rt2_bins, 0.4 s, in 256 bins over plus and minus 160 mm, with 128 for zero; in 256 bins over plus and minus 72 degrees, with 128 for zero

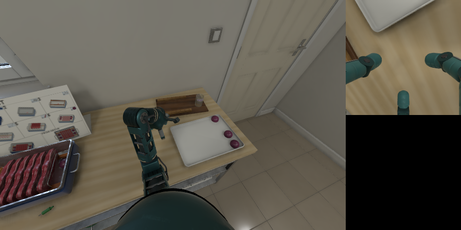R 496 68 120, 23 -5 -97, -75 63 -21, 68, tips 0 -42 152, 37 21 153, -37 21 153. Base. Head 0 47. Camera 110 0 639, 68 0 -73, 0 -100 0

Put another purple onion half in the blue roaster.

0 139 55 128 129 128 101 138 128 128 128 128 128 128 128 128 128 128 128 128 128 128
